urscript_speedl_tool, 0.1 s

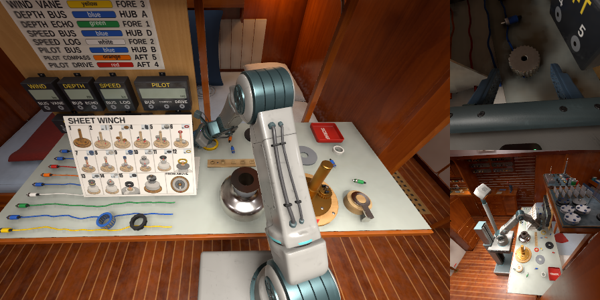R -166 592 596, -78 61 17, 21 0 98, 70. Base. Head -1 47. Camera 647, 0 73 68, 100 0 0

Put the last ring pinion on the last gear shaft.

speedl(in_tool([0.009, -0.006, 0.083, 0.00, -0.04, 0.00]), a=5)
rq_move(92)
set_base([0.000, 0.000, 0.00])
set_head([0.00, 0.00])
